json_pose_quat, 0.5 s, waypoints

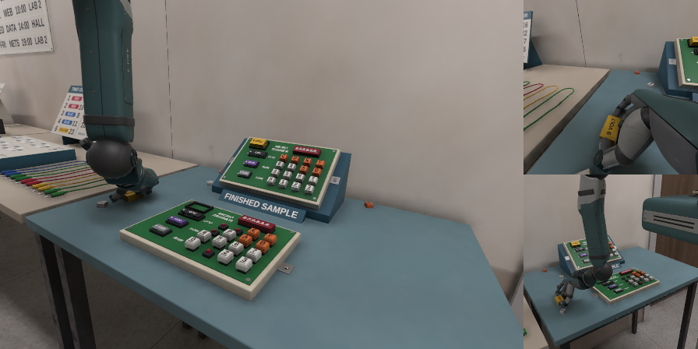R 421 362 7, 0 66 -75, 100 0 0, 27, tips 16 17 107, 16 76 107, 7 44 71. Base. Camera 63 -249 272, 82 50 -29, 53 -85 5
{"arm": {"position": [0.421, 0.362, 0.007], "rotation": [0.248, -0.662, -0.662, -0.249], "gripper": 0.027, "thumb": [0.016, 0.017, 0.107], "index": [0.016, 0.076, 0.107], "middle": [0.007, 0.044, 0.071]}, "base": [0.000, 0.000, 0.000]}

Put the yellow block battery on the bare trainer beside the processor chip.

{"arm": {"position": [0.421, 0.360, 0.028], "gripper": 0.037, "thumb": [0.015, 0.011, 0.112], "index": [0.015, 0.083, 0.115], "middle": [0.007, 0.044, 0.073]}}
